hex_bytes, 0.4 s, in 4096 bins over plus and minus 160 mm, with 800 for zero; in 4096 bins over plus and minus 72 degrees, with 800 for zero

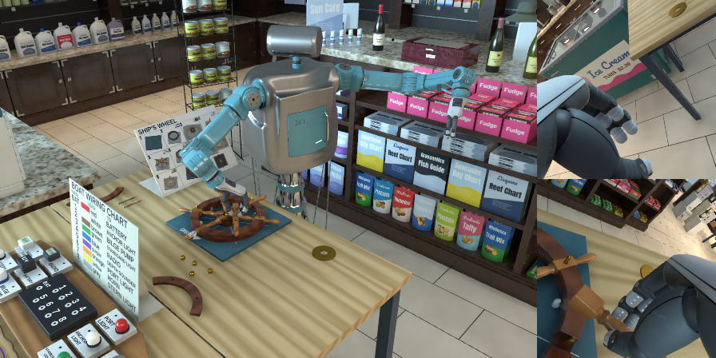R -134 856 1388, -1 100 -1, 100 1 9, 11, tips 16 31 124, 21 58 126, 5 58 125. L 684 727 1722, 0 100 0, 37 0 93, 30, tips 15 -24 124, 21 -69 125, 4 -70 125. Base. Camera 991, -1 47 88, 100 3 0

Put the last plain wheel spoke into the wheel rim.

AE673A9A27FE7FC715FFF800800800800800800800800800800800800800800800AE2800800800800800800800800800800800800
